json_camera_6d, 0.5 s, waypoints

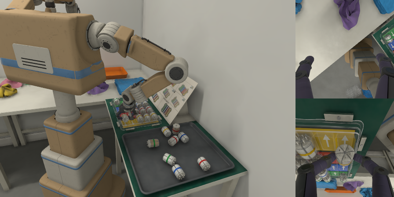R -132 112 1048, -21 57 80, -94 11 -32, 32, tips 0 -25 146, 0 24 146. L -500 -373 1251, -5 89 45, 94 19 -28, 126, tips 0 75 146, 0 -74 147. Base. Camera 634, 5 -89 -45
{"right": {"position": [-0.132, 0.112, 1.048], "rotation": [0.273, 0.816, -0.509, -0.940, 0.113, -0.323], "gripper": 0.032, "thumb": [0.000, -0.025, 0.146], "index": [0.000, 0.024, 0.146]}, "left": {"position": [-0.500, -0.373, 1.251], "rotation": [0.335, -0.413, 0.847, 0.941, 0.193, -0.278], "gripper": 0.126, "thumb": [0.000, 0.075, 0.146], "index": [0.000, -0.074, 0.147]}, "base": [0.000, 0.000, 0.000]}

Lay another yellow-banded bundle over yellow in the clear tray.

{"right": {"position": [-0.133, 0.123, 1.054], "rotation": [0.274, 0.815, -0.510, -0.940, 0.114, -0.323], "gripper": 0.018, "thumb": [0.000, -0.014, 0.143], "index": [0.000, 0.007, 0.141]}, "left": {"position": [-0.500, -0.372, 1.251], "rotation": [0.335, -0.412, 0.847, 0.941, 0.193, -0.278], "gripper": 0.126, "thumb": [0.000, 0.075, 0.146], "index": [0.000, -0.074, 0.147]}, "base": [0.000, 0.000, 0.000]}
